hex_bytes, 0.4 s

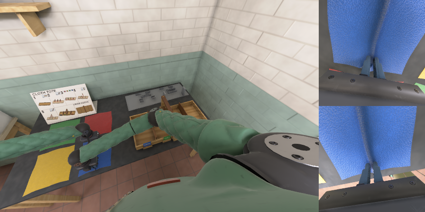R -454 851 181, 0 100 0, 95 0 31, 10. L -514 851 360, 0 100 0, -95 0 -32, 10. Base. Head -20 48. Camera 864, 1 75 67, 100 -1 0

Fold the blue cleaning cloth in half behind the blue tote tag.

80B7FA8067FA816801F468017F97F9800800800F3C800800800800800
